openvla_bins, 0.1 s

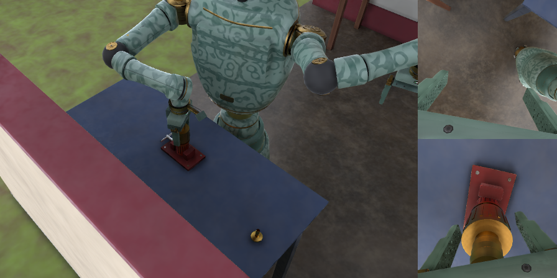R -95 -19 1333, -1 66 75, -33 71 -62, 79. L 570 -97 1123, -1 66 75, -88 -36 31, 110. Base. Camera 1099, 1 -66 -75

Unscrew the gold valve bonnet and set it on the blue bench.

128 128 128 128 129 129 113 128 128 128 128 128 128 255 128 128 128
